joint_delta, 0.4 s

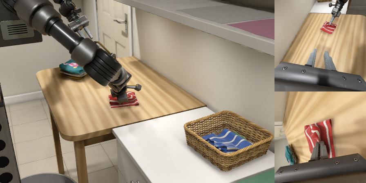R joints 43 45 -87 99 -18 -15 -53, 475 -153 31, 34 60 -73, -10 -74 -66, 4. L joints 86 67 -108 135 -29 -15 53, 426 213 257, 33 -61 -72, -94 -13 -33, 26. Torso joints 863. Camera -36 -1467 691, 37 83 -40, 91 -42 -2

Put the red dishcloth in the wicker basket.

R503503502507496497504530
